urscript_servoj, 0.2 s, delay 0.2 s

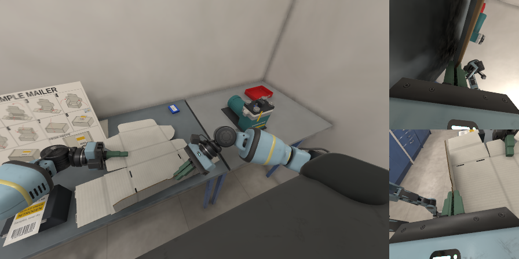R joints 56 44 -48 115 99 -59 122, 390 -59 883, -12 86 -49, 99 16 5, 3. L joints 87 34 -81 60 -30 67 -6, 568 115 858, -12 -94 -32, 6 -33 94, 4. Torso joints 425. Base. Camera 178 -31 1334, 63 -26 -73, -39 -92 0
servoj([0.9794, 0.7646, -0.8462, 2.0031, 1.7272, -1.0230, 2.1288]) # right
rq_move(249) # right
servoj([1.5116, 0.5949, -1.4096, 1.0414, -0.5254, 1.1664, -0.1057]) # left
rq_move(246) # left
set_torso([0.425])
set_base([0.000, 0.000, 0.0000])

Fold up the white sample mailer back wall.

servoj([0.9985, 0.7538, -0.8566, 1.9882, 1.7312, -1.0496, 2.1516]) # right
rq_move(255) # right
servoj([1.5373, 0.6126, -1.4050, 1.1012, -0.5756, 1.1314, -0.1547]) # left
rq_move(255) # left
